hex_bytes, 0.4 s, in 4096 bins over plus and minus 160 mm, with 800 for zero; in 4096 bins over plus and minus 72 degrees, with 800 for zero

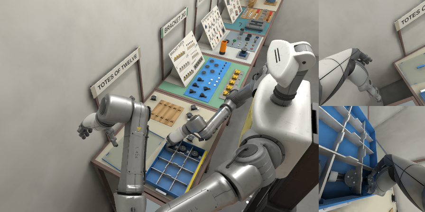R 42 1103 801, -24 90 36, -86 -3 -50, 20, tips 14 26 134, 16 76 135, 7 48 73, -11 45 65. L -229 643 501, 0 100 0, 91 0 -41, 104, tips 9 10 133, 25 -112 135, 6 -113 135, -11 -113 131. Base. Camera 1133, -2 70 71, 100 3 0

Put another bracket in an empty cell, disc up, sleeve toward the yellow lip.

7FB8007FA800800800CAD80C7C88027FE8447FD800800800800800800800800800800800800000800800800800800800800800800800800800800800800
